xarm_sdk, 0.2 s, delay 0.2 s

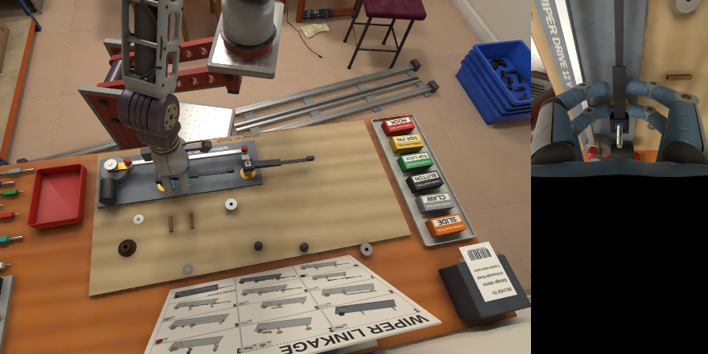R 195 -506 850, 0 0 -100, 31 -95 0, 22, tips 19 -20 130, 18 18 130, -18 19 130, -18 -20 130. Base. Camera 405 -814 1508, 0 46 -89, 99 11 5
arm.set_servo_cartesian([194.8, -506.3, 850.2, -179.8, 0.0, 17.8])
arm.set_gripper_position(150)
arm.move_thumb(18.5, -19.9, 130.4)
arm.move_index(18.4, 18.4, 130.4)
arm.move_middle(-18.4, 18.5, 130.1)
arm.move_ring(-18.4, -19.8, 130.3)
base.move(0.0, 0.0, 0.0)

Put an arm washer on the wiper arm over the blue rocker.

arm.set_servo_cartesian([178.8, -530.0, 905.2, -179.9, 0.1, 30.2])
arm.set_gripper_position(158)
arm.move_thumb(18.5, -19.7, 130.4)
arm.move_index(18.4, 19.4, 130.4)
arm.move_middle(-18.4, 19.4, 130.0)
arm.move_ring(-18.4, -20.1, 130.3)
base.move(0.1, 0.1, 0.0)
